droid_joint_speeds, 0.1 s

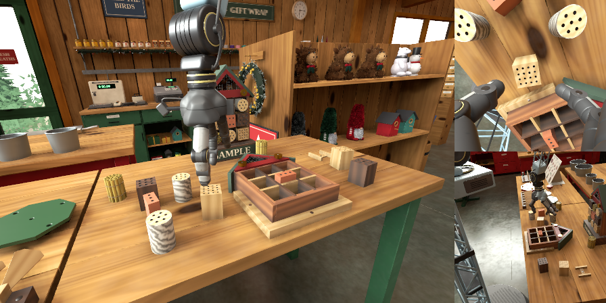R joints 17 67 24 116 85 -23 -30, 575 41 132, 1 -2 -100, 47 -88 2, 77, tips 0 -51 176, 30 120 161, 0 49 178, -30 123 158. Torso joints 862. Base. Camera 272 388 325, 55 -77 -33, -82 -57 -5

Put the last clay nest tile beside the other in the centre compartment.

[-0.19, 0.10, 0.15, -0.34, 0.33, -0.14, -1.34, 0.48, 0.000, 0.000, 0.000, 0.000, 0.000, 0.000, 0.000, 0.000, 0.000, 0.000, 0.000, 0.000, -0.001, 0.000, 0.000, 0.00]
